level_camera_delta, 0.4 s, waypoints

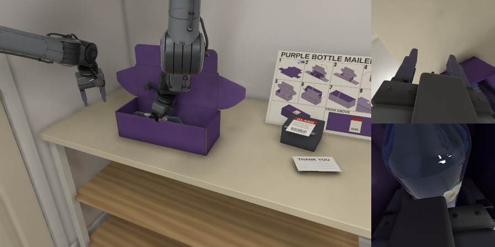R -127 532 974, -31 94 13, -41 0 -91, 88. L -369 435 1026, -8 97 24, 90 -3 44, 60. Base. Camera 567, -2 47 88, 100 3 0

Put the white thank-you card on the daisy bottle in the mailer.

R505409494 L500500500 B500500500
